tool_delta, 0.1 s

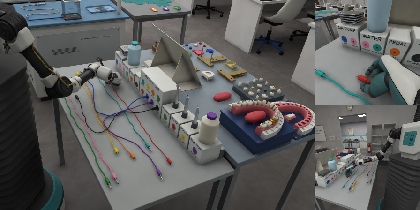R -200 1008 1674, -35 81 48, 80 -1 60, 13, tips 16 27 124, 15 67 125, 6 43 74, -10 40 66, -22 39 60. Base. Camera 1022, 5 57 82, 100 -9 0

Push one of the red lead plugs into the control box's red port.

R498499503500500500499t498502500i500498500m500500500r500500500l500500500 B500500500
